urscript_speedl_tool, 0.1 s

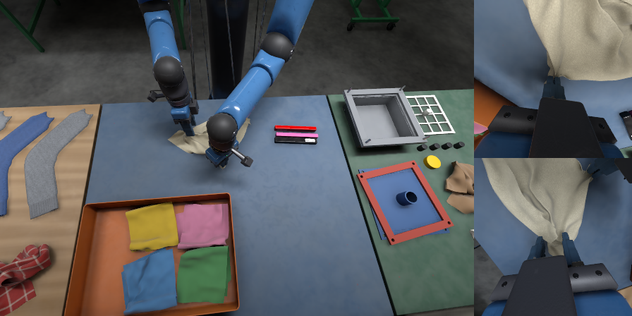R -124 651 382, 13 98 -17, -1 -17 -99, 36. L -11 683 270, 0 100 0, 72 0 70, 2. Base. Camera 704, 5 92 39, 100 -6 0

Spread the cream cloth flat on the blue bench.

speedl(in_tool([-0.090, 0.018, -0.009, 0.31, -0.32, -0.09]), a=5) # right
rq_move(148) # right
speedl(in_tool([0.000, 0.000, 0.000, 0.00, 0.00, 0.00]), a=5) # left
rq_move(255) # left
set_base([0.000, 0.000, 0.00])
